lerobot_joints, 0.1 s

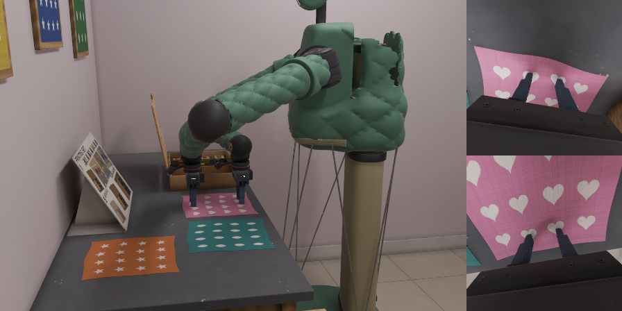R joints 66 8 -107 121 58 -87 104, 363 177 19, 0 -1 -100, 25 -97 1, 46. L joints 75 54 -109 125 -118 71 -88, 542 219 20, 0 0 -100, 25 -97 0, 46. Torso joints 748. Base. Camera 223 1929 635, 9 -97 -24, -100 -9 -1
{"right_j1.pos": 65.6, "right_j2.pos": 7.7, "right_j3.pos": -107.2, "right_j4.pos": 120.7, "right_j5.pos": 58.2, "right_j6.pos": -86.6, "right_j7.pos": 103.6, "right_grip.pos": 42, "left_j1.pos": 74.5, "left_j2.pos": 54.4, "left_j3.pos": -108.8, "left_j4.pos": 125.4, "left_j5.pos": -117.5, "left_j6.pos": 70.8, "left_j7.pos": -88.4, "left_grip.pos": 42, "t1.pos": 747.6, "forward.pos": 0.0, "left.pos": 0.0, "turn_left.pos": 0.0}

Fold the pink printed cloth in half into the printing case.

{"right_j1.pos": 65.4, "right_j2.pos": 7.7, "right_j3.pos": -107.4, "right_j4.pos": 120.5, "right_j5.pos": 58.0, "right_j6.pos": -86.4, "right_j7.pos": 103.5, "right_grip.pos": 42, "left_j1.pos": 74.3, "left_j2.pos": 54.3, "left_j3.pos": -108.8, "left_j4.pos": 125.2, "left_j5.pos": -117.7, "left_j6.pos": 70.6, "left_j7.pos": -88.4, "left_grip.pos": 42, "t1.pos": 747.6, "forward.pos": 0.0, "left.pos": 0.0, "turn_left.pos": 0.0}
